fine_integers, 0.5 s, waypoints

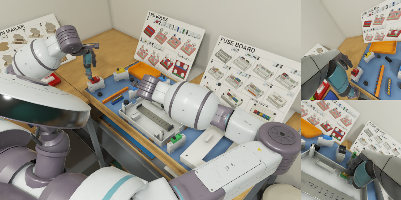R 712 -70 61, 9 -3 -100, 93 -35 10, 7, tips 21 44 153, 34 70 155, 9 72 154. L 690 341 184, 2 1 -100, -85 -52 -3, 74, tips 22 -9 153, 34 -103 155, 9 -106 154. Camera -44 -398 824, 66 38 -65, 46 -89 -6
71227,-6967,6058,25181,17388,876,666,2146,4415,15299,3392,7041,15490,928,7201,15423,69030,34054,18405,-27182,15286,-235,7435,2157,-941,15320,3362,-10263,15466,861,-10569,15445

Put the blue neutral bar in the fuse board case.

70481,-8119,8798,24686,18286,901,2096,2137,3771,15301,3391,7853,15486,929,7904,15415,69595,28965,13898,-29090,10722,-244,3626,2156,-2863,15323,3362,-8167,15469,858,-8483,15449
